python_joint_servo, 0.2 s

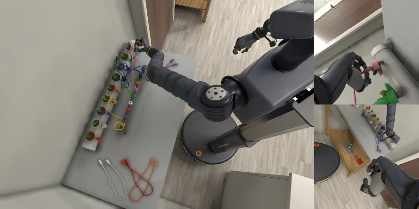R joints 51 89 -92 126 94 -28 -49, 307 -280 140, 0 0 -100, 34 94 0, 12, tips 18 28 107, 18 66 108, 6 44 74, -10 41 66, -21 39 60. L joints 65 16 -117 49 -20 -56 52, 757 251 128, 63 76 -17, -77 64 0, 1, tips 17 -35 106, 19 -57 108, 7 -45 62, -10 -43 56, -22 -42 51. Torso joints 781. Base. Camera -9 483 1106, 30 -13 -94, -54 -84 -5
right.servo_j([0.887, 1.550, -1.599, 2.204, 1.642, -0.488, -0.852])
right.gripper.move(0.012)
right.move_thumb(0.018, 0.028, 0.107)
right.move_index(0.018, 0.066, 0.108)
right.move_middle(0.006, 0.044, 0.074)
right.move_ring(-0.010, 0.041, 0.066)
right.move_little(-0.021, 0.039, 0.060)
left.servo_j([1.138, 0.282, -2.048, 0.852, -0.343, -0.971, 0.899])
left.gripper.move(0.001)
left.move_thumb(0.017, -0.035, 0.106)
left.move_index(0.019, -0.057, 0.108)
left.move_middle(0.007, -0.045, 0.062)
left.move_ring(-0.010, -0.043, 0.056)
left.move_little(-0.022, -0.042, 0.051)
torso.move(0.781)
base.move(0.000, 0.000, 0.000)

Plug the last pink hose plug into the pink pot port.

right.servo_j([0.888, 1.547, -1.598, 2.201, 1.641, -0.492, -0.848])
right.gripper.move(0.011)
left.servo_j([1.125, 0.269, -2.050, 0.821, -0.348, -0.953, 0.909])
left.gripper.move(0.000)
left.move_thumb(0.020, -0.051, 0.097)
left.move_index(0.023, -0.040, 0.096)
left.move_ring(-0.010, -0.043, 0.055)
left.move_little(-0.021, -0.041, 0.051)
